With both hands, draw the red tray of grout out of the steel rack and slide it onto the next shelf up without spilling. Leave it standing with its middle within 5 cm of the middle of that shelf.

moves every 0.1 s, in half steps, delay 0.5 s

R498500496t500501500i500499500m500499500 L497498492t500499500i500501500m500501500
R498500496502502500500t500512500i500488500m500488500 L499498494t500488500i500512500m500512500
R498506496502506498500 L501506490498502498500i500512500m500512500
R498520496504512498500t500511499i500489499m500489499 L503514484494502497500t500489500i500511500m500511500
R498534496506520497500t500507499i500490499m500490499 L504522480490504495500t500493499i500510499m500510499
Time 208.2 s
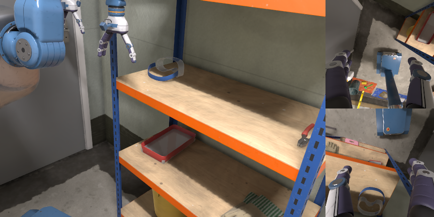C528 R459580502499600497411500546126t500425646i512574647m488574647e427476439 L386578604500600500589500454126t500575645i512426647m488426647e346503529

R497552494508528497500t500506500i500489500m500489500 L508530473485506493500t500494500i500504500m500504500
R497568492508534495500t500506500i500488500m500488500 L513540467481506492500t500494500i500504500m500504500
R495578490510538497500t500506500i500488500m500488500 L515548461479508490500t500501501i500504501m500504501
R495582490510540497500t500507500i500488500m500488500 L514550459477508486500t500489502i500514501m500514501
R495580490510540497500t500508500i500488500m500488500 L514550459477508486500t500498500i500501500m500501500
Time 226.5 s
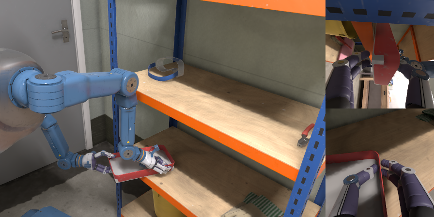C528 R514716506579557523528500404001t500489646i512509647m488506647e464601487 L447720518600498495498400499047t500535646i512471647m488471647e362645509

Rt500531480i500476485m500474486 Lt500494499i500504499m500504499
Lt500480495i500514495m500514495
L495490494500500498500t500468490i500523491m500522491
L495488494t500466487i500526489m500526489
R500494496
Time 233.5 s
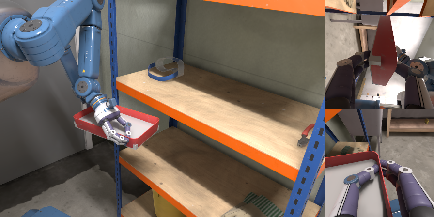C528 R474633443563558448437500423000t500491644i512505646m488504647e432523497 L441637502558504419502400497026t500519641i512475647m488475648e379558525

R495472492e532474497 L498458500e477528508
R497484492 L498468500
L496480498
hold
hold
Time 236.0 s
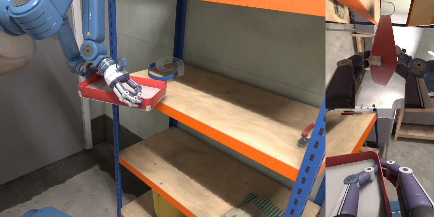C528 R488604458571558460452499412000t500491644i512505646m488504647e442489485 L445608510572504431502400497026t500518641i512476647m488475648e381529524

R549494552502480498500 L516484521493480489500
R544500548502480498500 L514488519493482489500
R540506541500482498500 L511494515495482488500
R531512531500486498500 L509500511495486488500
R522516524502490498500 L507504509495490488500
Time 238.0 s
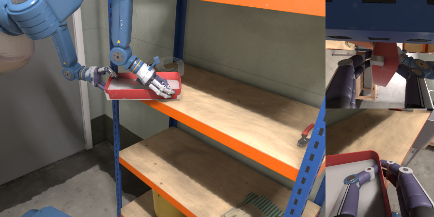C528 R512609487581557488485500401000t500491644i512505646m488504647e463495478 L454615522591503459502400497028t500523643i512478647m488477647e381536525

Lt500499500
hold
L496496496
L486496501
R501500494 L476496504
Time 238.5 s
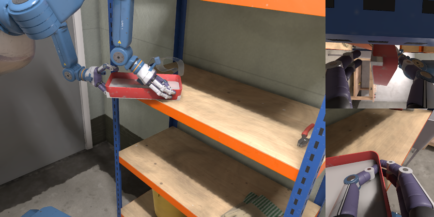C528 R512610487581558487485500401000t500491644i512505646m488504647e463496478 L454613523591498459498400500092t500556646i512447647m488447647e380537525

R508500495500498500500 L463496511
R516500495500496500500 L453496516
R530500493500494498500 L448498521
R545500492502490498500 L447500519
R564500492500486498500 L451500516
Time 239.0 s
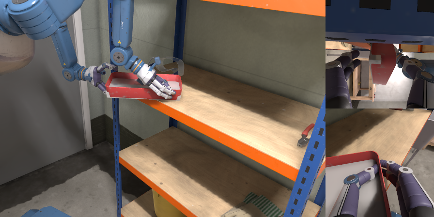C528 R512610487581558487485500401000t500491644i512505646m488504647e463496478 L452613524591498459498400500090t500554645i512447647m488447647e379536526

R576500491500484500500 L463498509
R586500491500482500500 L474500502
R589500490500482498500 L482500496502500498500
R589500490500484498500 L485502491
R589498490500484498500 L483502489
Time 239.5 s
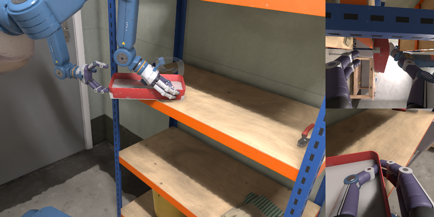C528 R520610488582558494492500400000t500491644i512505646m488504647e474497468 L439613530591498459498400500090t500554645i512447647m488447647e372535534

R591498490500484500500 L479502488500500498500
R591498490500484500500 L477502488498498498500
R589498490500484498500 L475504486
R589498490500486498500 L473506484496500500500
R590498492500486498500 L471506484496500498500
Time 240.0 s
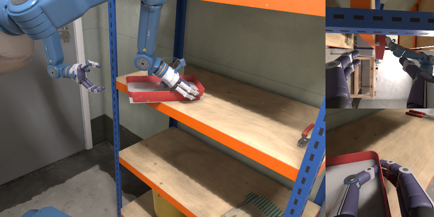C528 R539610488582558505506500400000t500491644i512505646m488504647e490503444 L434614530591497459497400499090t500554645i512447647m488447647e369535537

R590498494500486500500 L469506485
R586496495500486500500 L473504484
R586496495500488500500 L477504484502502500500
R586496495500490498500 L479502488502502502500
R576496495500490498500 L483502489502502502500
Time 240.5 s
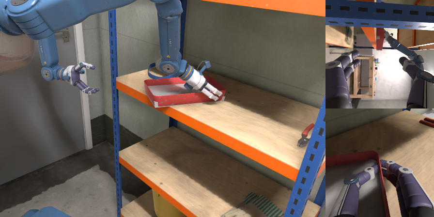C528 R562610488580557516520500402000t500491644i512505646m488504647e495510432 L427615527592496460496400502090t500554645i512447647m488447647e366537539

R564496494500492498500 L485502491502502502500
R549498492500494500500 L489500493502502502500
R533498491500496500500 L494498495
R521498490 L495500494500500502500
L497500494
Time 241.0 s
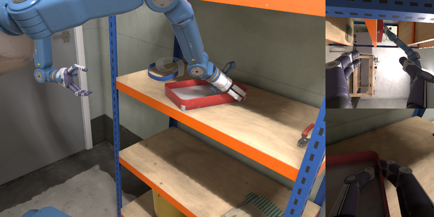C528 R584610490578558525531500405000t500491644i512505646m488504647e496516435 L420617524592496460496400501090t500554645i512447647m488447647e363537541

R503498488
hold
hold
hold
R501498486
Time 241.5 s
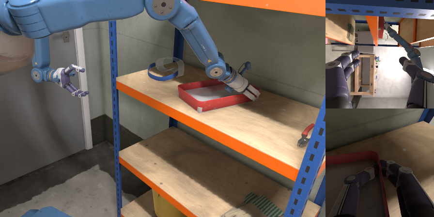C528 R594610491576558529536500407000t500491644i512505646m488504647e496520439 L418617523591498459498400500090t500554645i512447647m488447647e362537541

L499498494
hold
hold
hold
Rt500524486i500482490m500480489
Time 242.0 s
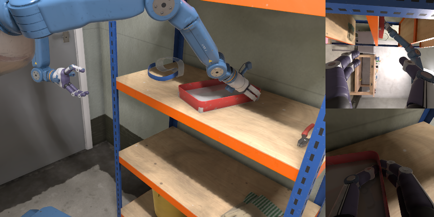C528 R594610491576558529535500406000t500491644i512505646m488504647e496521439 L418617523591498459498400500090t500554645i512447647m488447647e362537541

R497496486t500502497i500503498m500503498
R495492486t500475502i500527501m500525501
R491488485t500471502i500533501m500531501
R482478481t500466501i500531501m500531501
R474468478500500498500t500481499i500519499m500522499
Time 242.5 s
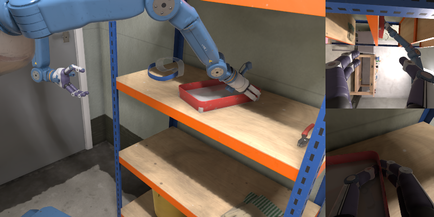C528 R594610491576558529535500406000t500491644i512505646m488504647e496521439 L418617523591498459498400500090t500554645i512447647m488447647e362537541

R470462475t500491499m500512499
R468462473t500498500i500504500
R466462473500502500500
R464462473500506498500
R461460471502510498500
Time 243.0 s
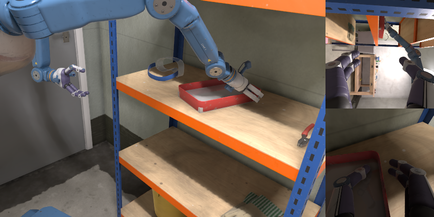C528 R592608490576558529535500407058t500461646i512537647m488535648e496516434 L418617523591498459498400500090t500554645i512447647m488447647e362537541

R457460470502514498500
R449458468502518496500
R443456465502524496500
R438452459499526494500
R438450457493528493500
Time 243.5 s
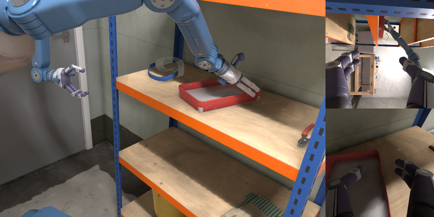C528 R582598486578556527533501405070t500456645i512543647m488543647e496511418 L418617523591498459498400500090t500554645i512447647m488447647e362537541

R438450455489526491500
R438450455483522489500
R440452455481516488500
R444454455481512488500
R454460458485510489500
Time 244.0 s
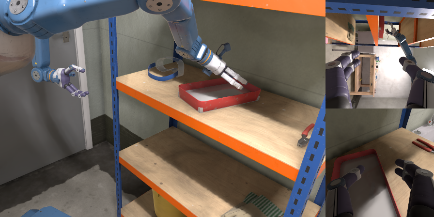C528 R567588481584553512514500401070t500456645i512543647m488543647e494512406 L418617523591498459498400500090t500554645i512447647m488447647e362537541

R466468461489508491500
R477476466
R485484471496502496500
R496490476
hold
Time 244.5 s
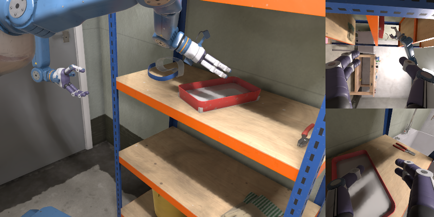C528 R553578475588546494501487401070t500456645i512543647m488543647e493508405 L418617523591498459498400500090t500554645i512447647m488447647e362537541

R502494480
hold
hold
hold
hold
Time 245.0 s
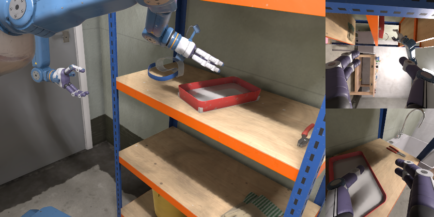C528 R548575472590542490497483401070t500456645i512543647m488543647e493508404 L418617523591498459498400500090t500554645i512447647m488447647e362537541

hold
hold
hold
hold
hold
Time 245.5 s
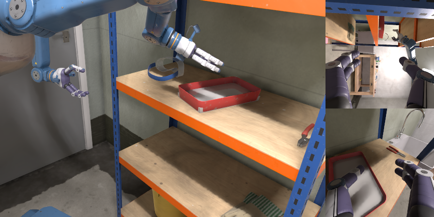C528 R548575472590542490497483401070t500456645i512543647m488543647e493508404 L418617523591498459498400500090t500554645i512447647m488447647e362537541

hold
hold
hold
hold
hold
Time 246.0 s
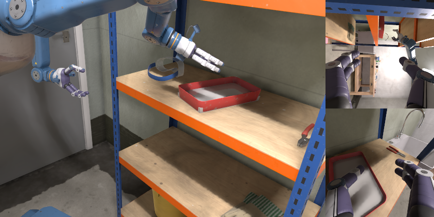C528 R548575472590542490497483401070t500456645i512543647m488543647e493508404 L418617523591498459498400500090t500554645i512447647m488447647e362537541

done
